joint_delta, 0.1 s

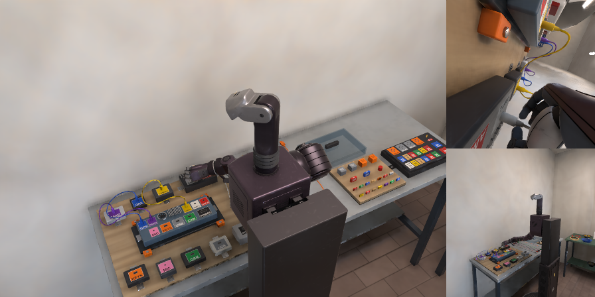R joints 33 -1 -20 44 90 -44 -164, 611 60 74, 84 34 -42, -34 94 7, 6, tips 15 26 91, 15 53 92, 6 36 59, -9 34 53, -18 33 49. Torso joints 818. Base. Camera -632 394 1311, 70 -28 -65, -42 -91 -6

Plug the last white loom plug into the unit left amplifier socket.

R500499501498501500497501t500499500i500500500m499500503r500500501l501500501 B500500500
